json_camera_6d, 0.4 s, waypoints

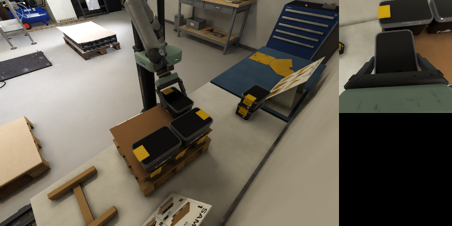R 29 -64 738, 40 90 17, -80 43 -42, 110. Base. Camera 1484, 0 -69 -73
{"arm": {"position": [0.029, -0.064, 0.738], "rotation": [0.449, -0.028, -0.893, -0.799, 0.434, -0.415], "gripper": 0.110}, "base": [0.000, 0.000, 0.000]}

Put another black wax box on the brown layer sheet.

{"arm": {"position": [0.032, -0.092, 0.708], "rotation": [0.455, -0.031, -0.890, -0.794, 0.439, -0.421], "gripper": 0.110}, "base": [0.000, 0.000, 0.000]}
